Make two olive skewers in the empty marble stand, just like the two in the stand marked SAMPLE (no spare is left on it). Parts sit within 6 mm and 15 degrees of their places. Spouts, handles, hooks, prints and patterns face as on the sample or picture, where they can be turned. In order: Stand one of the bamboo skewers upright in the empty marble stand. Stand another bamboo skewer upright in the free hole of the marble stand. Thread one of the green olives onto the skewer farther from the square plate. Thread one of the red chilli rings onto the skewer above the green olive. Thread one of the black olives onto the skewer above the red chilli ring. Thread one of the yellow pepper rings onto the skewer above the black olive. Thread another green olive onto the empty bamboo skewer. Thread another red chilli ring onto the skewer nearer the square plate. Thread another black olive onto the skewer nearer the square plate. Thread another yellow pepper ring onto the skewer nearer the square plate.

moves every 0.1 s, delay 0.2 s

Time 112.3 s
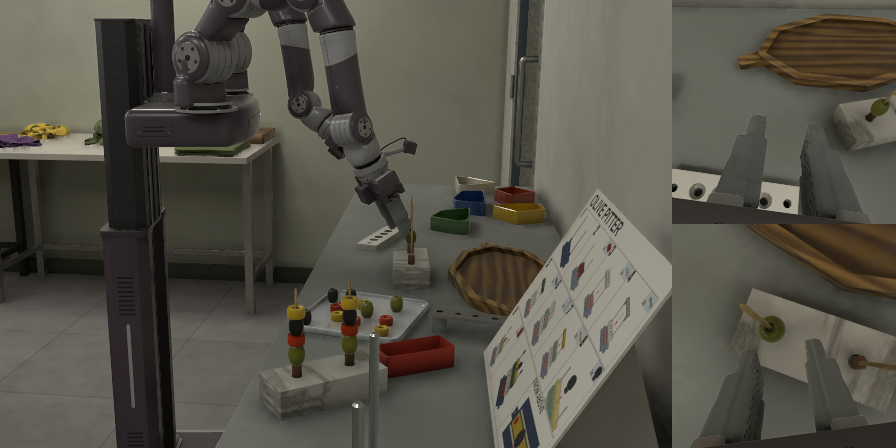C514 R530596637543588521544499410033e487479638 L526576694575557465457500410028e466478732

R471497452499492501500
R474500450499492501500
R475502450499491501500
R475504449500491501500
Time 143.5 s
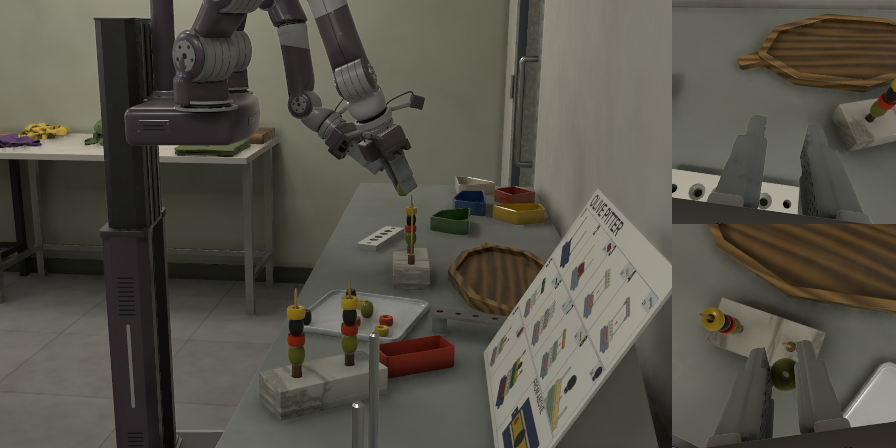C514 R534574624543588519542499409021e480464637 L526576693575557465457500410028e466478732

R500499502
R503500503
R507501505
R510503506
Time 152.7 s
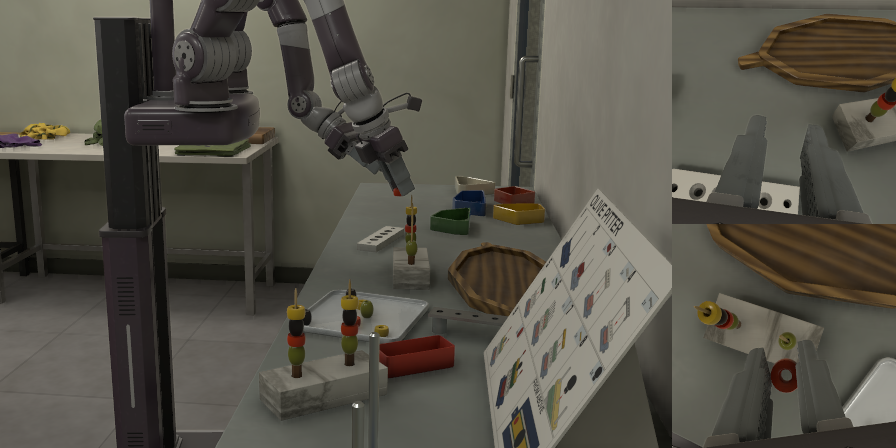C514 R534575624543588519542499409022e480465636 L527576694575557465457500410028e466478732

hold
hold
R503499503
R507501505
R510502506
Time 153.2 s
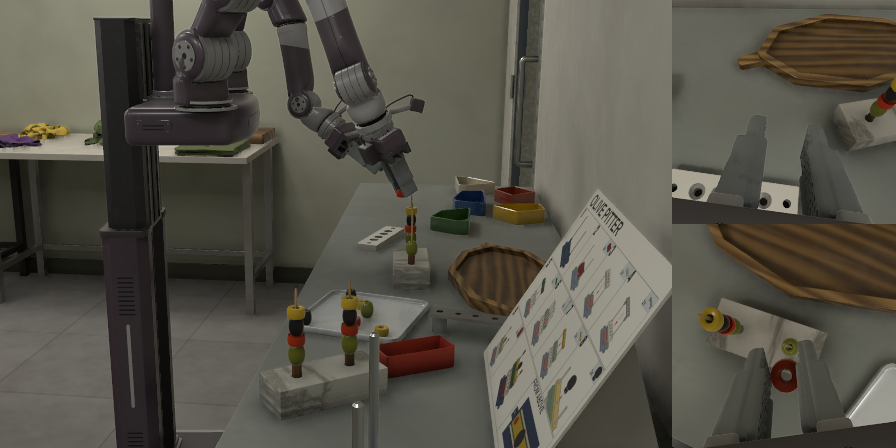C514 R535575625543588519542499409022e481466637 L526576694575557465457500410028e466478732

R510503506
R507505505
R504507503
R501509501
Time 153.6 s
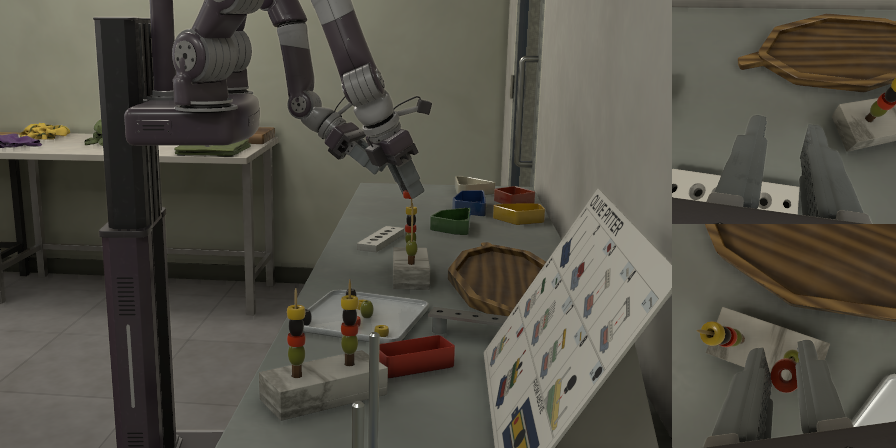C514 R539577627543588519542499409022e484468638 L527576694575557465457500410028e466478732

R499511501
R498515501
R498521501
R499525501
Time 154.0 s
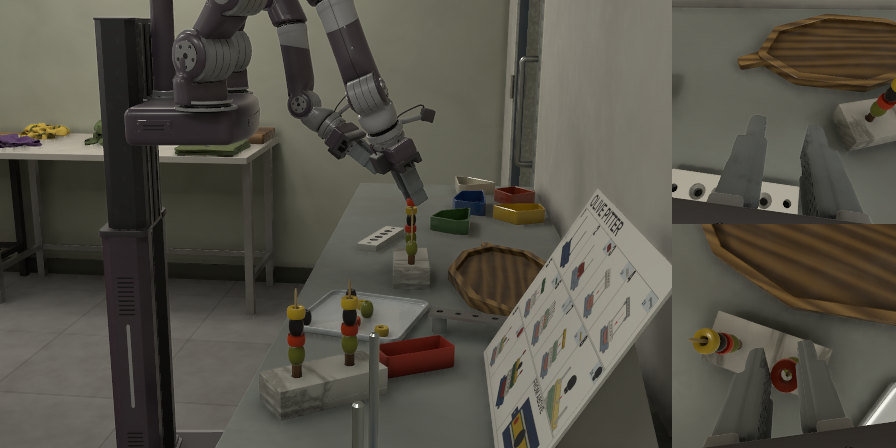C514 R540582627543588519542499409022e486472637 L526576694575557465457500410028e466478732

R499527501
R499525501
R499520501
R498514501
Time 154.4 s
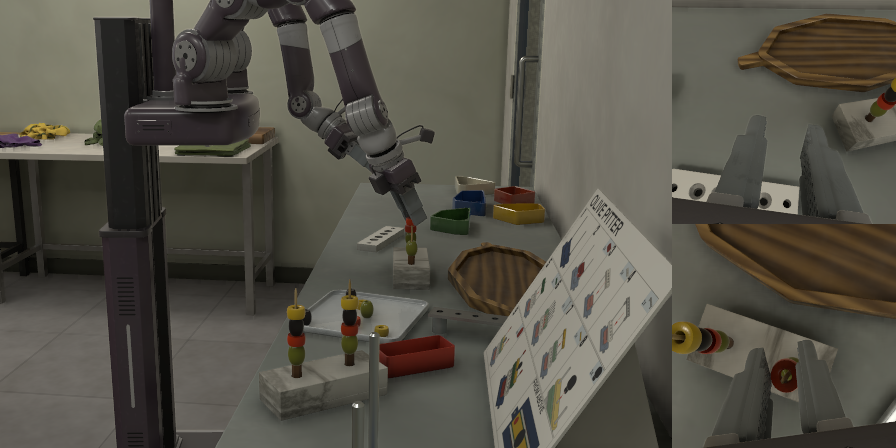C514 R540593627543588519542500409022e489481635 L526576694575557465457500410028e466478732

R498509501
hold
hold
hold
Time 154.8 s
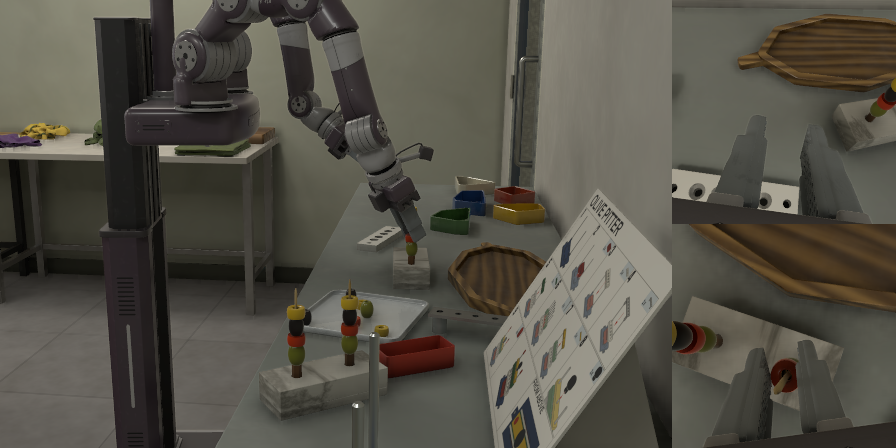C514 R540598627543588519542499409022e490485634 L526576694575557465457500410028e466478732

R499499501500500500513
hold
R498497500
R496496500
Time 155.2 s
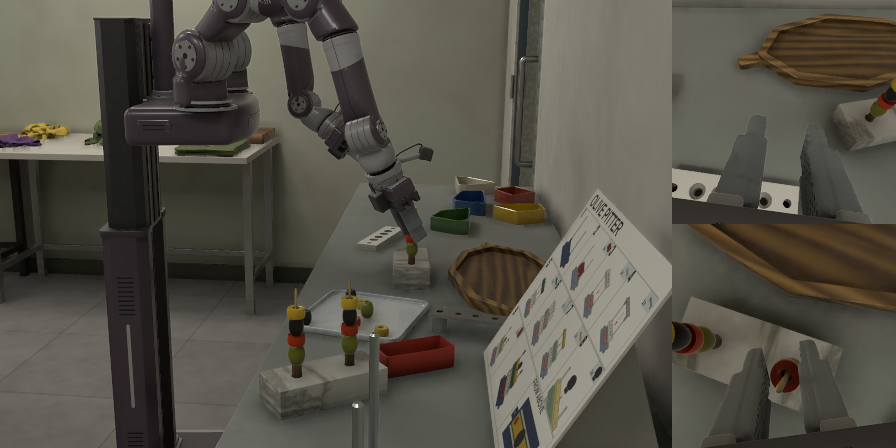C514 R540598627543588519542499409035e490485634 L526576694575557465457500410028e466478732

R493494499
R488492496
R478486489500498500500
R468482482500495500500
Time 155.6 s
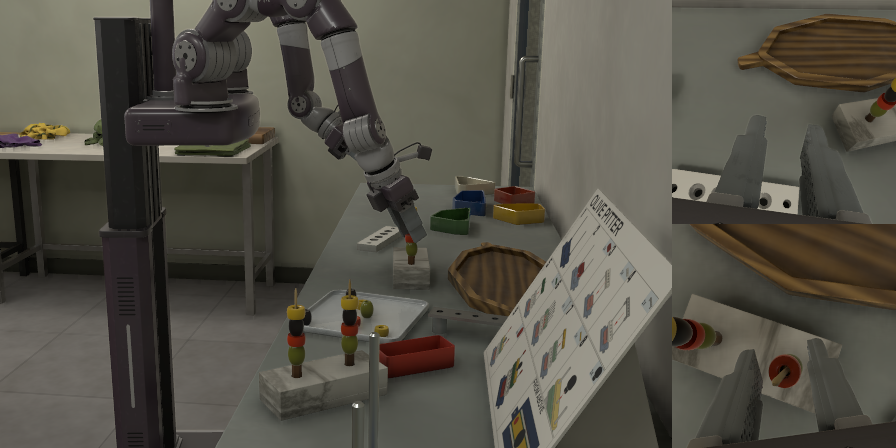C514 R538597626543588519542499409035e488483633 L526576694575557465457500410028e466478732

R462484473500490500500
R461491467500486500497
R466499466500482501500
R471506467500481501500
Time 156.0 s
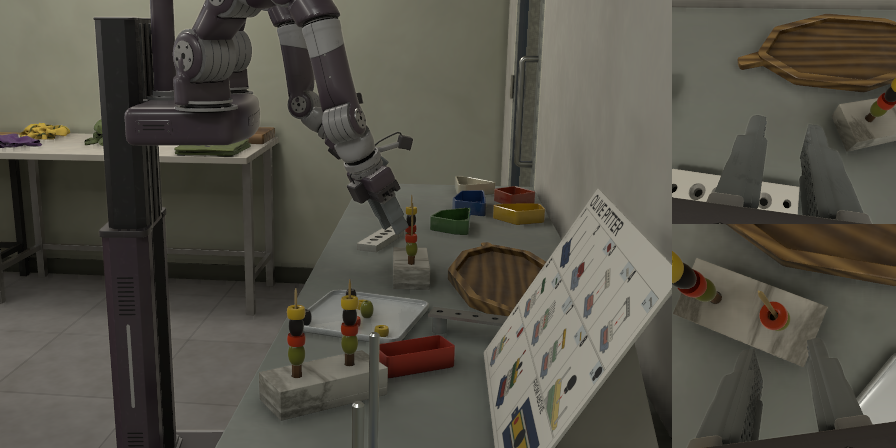C514 R525591617542588523550499414035e478478624 L526576694575557465457500410028e466478732

R474513468499481501497
R476520470499481501500
R480527477499485501500
R486530484499490500500
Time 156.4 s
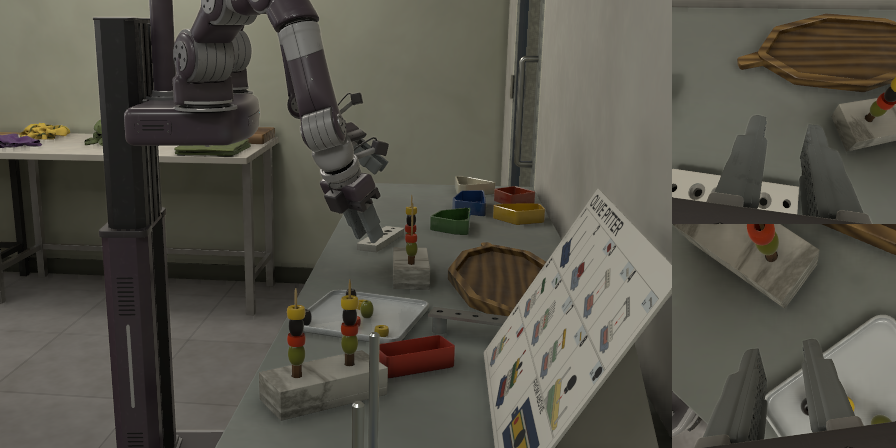C514 R514595603534588533571499430029e473486613 L526576693575557465457500410028e466478732

R493525492499495500500
R497517498
hold
R499501502
